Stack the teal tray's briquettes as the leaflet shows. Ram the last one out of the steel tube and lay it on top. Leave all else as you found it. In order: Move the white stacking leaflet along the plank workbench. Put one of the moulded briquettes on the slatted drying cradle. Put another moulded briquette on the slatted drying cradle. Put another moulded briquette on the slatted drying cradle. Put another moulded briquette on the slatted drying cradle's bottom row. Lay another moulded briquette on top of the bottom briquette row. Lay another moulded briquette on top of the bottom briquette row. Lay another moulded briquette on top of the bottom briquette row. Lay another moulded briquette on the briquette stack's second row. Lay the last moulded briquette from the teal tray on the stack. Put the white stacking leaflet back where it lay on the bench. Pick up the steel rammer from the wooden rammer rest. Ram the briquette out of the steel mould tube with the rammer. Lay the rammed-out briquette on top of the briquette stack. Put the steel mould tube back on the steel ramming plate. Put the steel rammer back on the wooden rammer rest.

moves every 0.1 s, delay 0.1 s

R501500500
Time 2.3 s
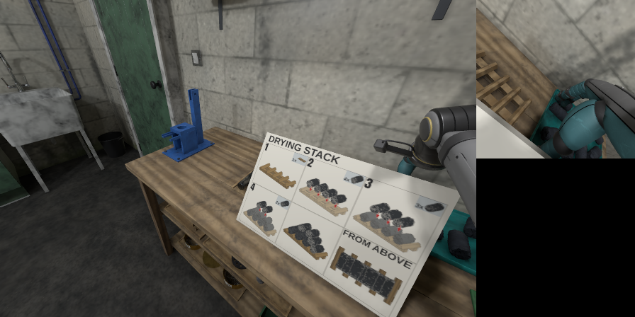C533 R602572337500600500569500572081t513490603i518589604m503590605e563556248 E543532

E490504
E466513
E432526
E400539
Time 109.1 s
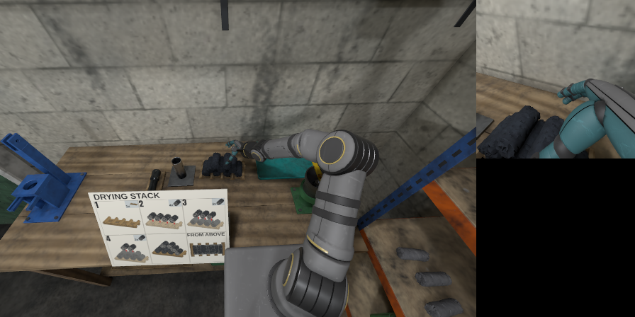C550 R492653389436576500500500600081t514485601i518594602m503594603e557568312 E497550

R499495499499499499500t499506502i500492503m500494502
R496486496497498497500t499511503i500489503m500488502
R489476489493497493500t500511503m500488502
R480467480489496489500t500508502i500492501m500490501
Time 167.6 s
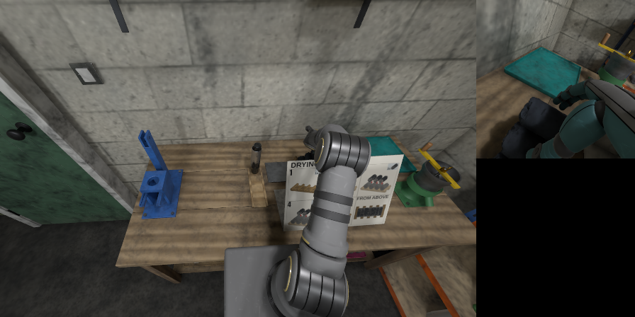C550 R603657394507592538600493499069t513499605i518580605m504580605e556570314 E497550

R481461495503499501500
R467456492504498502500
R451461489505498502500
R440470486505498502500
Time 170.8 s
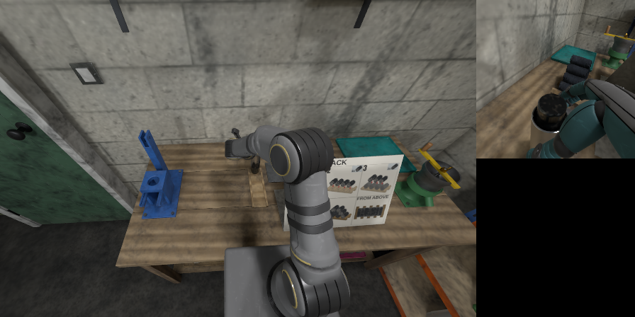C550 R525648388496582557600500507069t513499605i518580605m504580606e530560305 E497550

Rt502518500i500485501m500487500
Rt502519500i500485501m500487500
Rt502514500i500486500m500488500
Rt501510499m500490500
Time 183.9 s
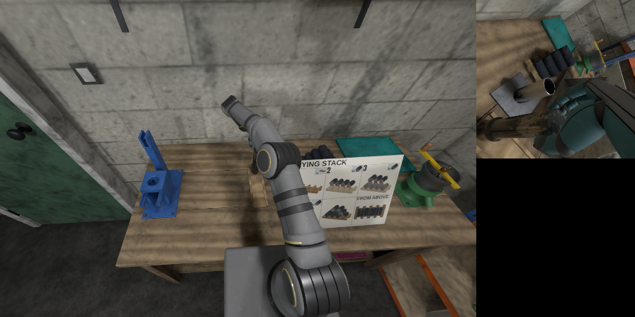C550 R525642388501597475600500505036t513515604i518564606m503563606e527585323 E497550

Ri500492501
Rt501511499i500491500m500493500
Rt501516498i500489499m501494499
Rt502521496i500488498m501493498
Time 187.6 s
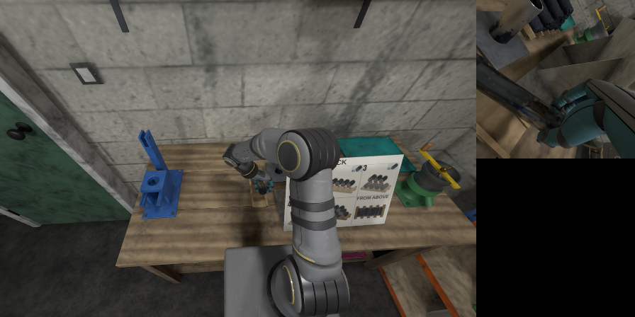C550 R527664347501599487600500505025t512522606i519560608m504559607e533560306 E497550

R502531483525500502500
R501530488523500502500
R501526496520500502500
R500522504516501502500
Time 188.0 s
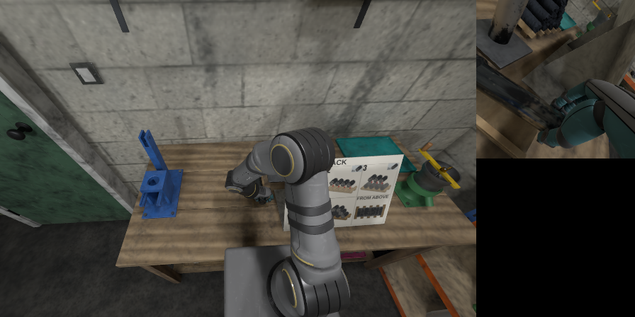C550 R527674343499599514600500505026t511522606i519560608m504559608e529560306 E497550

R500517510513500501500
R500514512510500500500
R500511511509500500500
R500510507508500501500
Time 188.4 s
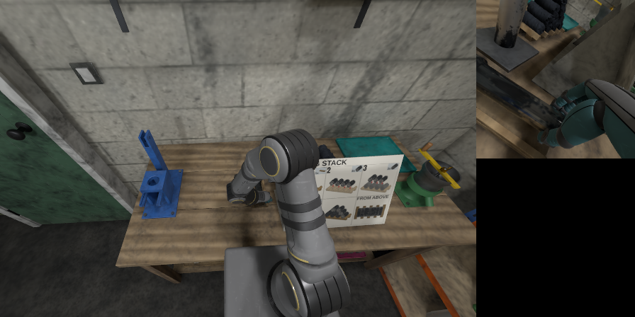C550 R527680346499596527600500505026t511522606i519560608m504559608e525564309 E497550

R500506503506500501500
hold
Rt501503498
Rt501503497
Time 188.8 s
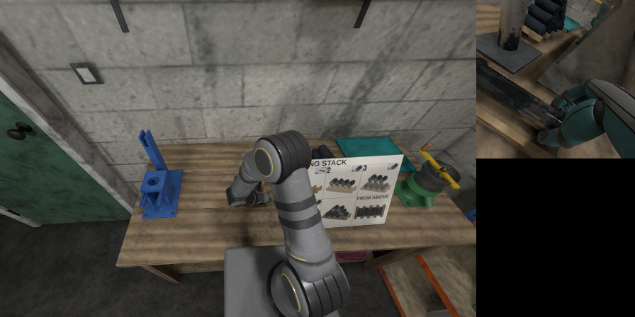C550 R527681347498595532600500505026t511521606i519560608m504558607e523565310 E497550

Rt501502496
Rt501508496
Rt501505499i500496499m500498499
Rt500502501i500501500m500502500
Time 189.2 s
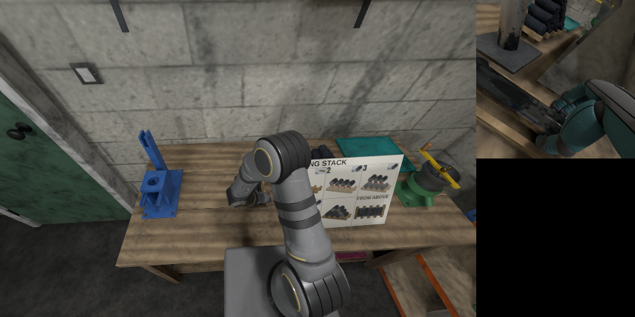C550 R527682347498595532600500505027t512516604i519555607m504554606e523565310 E497550

Rt499500501i500502500m500503500
Rt499499501i500503500m500503500
Rt500498501i500502500m500502500
Rt500497501i500502500m500502500
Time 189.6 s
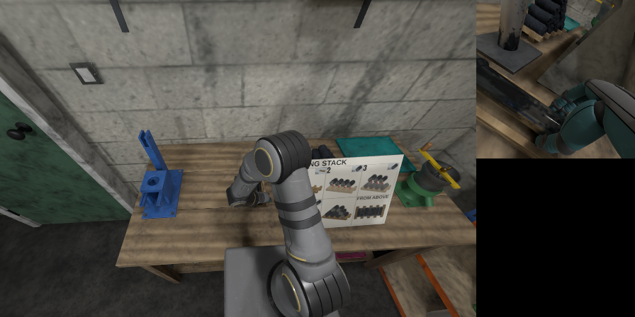C550 R527681347498595532600500505030t511516605i519559607m504558606e524565310 E497550

Rt501492500i499510498m500508499
Rt501486499i499512498m500512499
Rt501478498i499515498m500519498
Rt502475497m500521499
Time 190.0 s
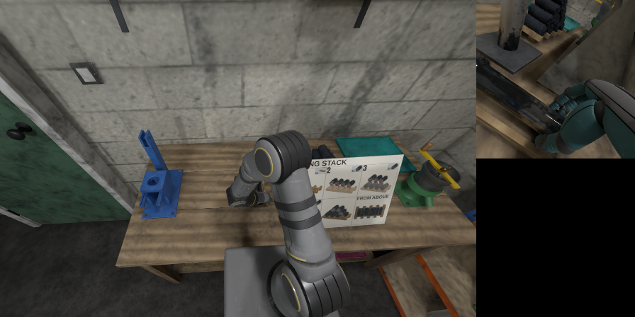C550 R527681347498595532600500505038t512516605i518571606m504561604e524565309 E497550

Rt502472497m500524499
Rt501482498m500523499
R502502501t500503500m500518499
Rt499511502m500502501
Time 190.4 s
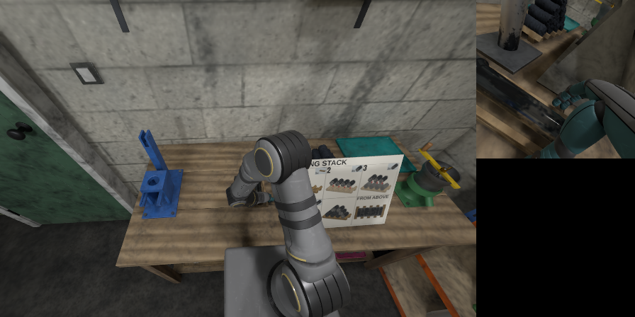C550 R527682347498595532600500505077t513492603i518576605m504587603e524565309 E497550

Ri500499500m500491502
Rt500506501m500488503
Rt500503500
hold
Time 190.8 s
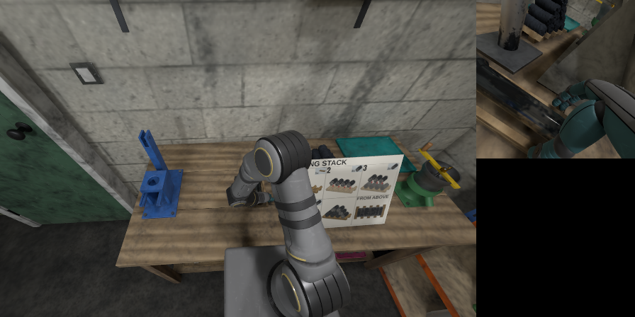C550 R527682348498595532600500505062t513502604i518575605m504578605e524565310 E497550

R501499500m499498500
R500498500
R500493500m499497499
R500486500
R500476501502500500500m500498500
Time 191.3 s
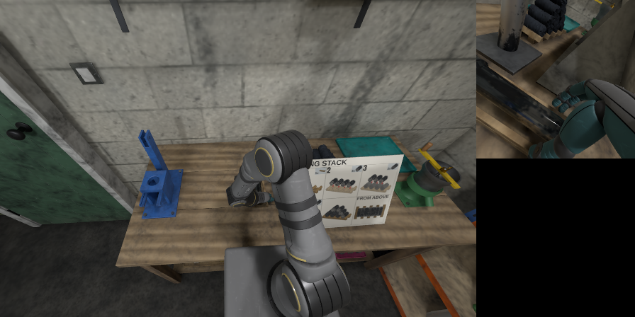C550 R527680347498595531600500505060t513503604i518575605m503575605e524564308 E497550

R500466501506500500500m501500500
R498457501510500500500
R494449501514500500500m500501500
R490447501515501501500
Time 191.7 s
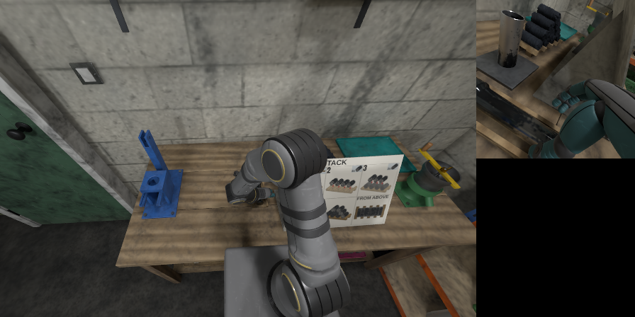C550 R526667348498592540600500505060t513503604i518575605m504575605e526556300 E497550

R487448502515501501500
R487455503513500501500
R489463503511500500500
R492474503508500500500
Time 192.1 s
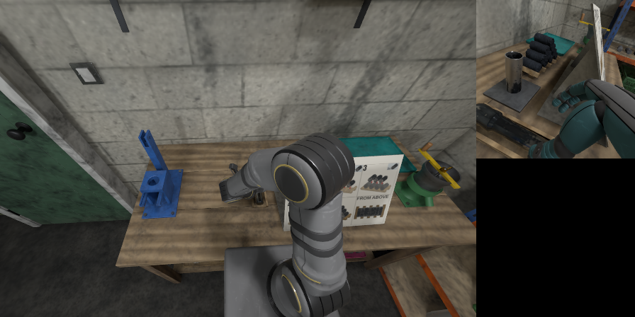C550 R522652349497584554600500505060t513503604i518575605m503575605e528550288 E497550

R496485502505500500500
hold
R500498501
hold
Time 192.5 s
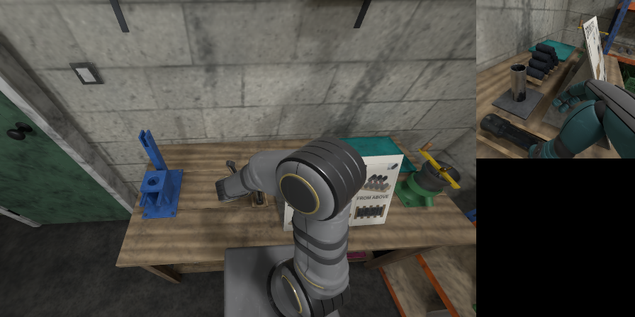C550 R521648350497582557600500505060t513503604i518575605m503575605e529549286 E497550

hold
hold
hold
R501500501
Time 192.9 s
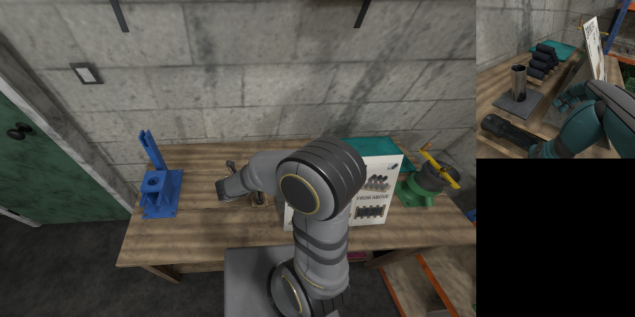C550 R521648350497582557600500505060t513503604i518575605m503575605e529549286 E497550

hold
hold
hold
hold
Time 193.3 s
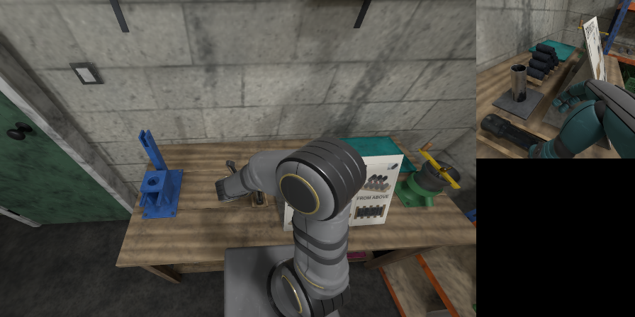C550 R521648350497582557600500505060t513503604i518575605m503575605e529549286 E497550

done
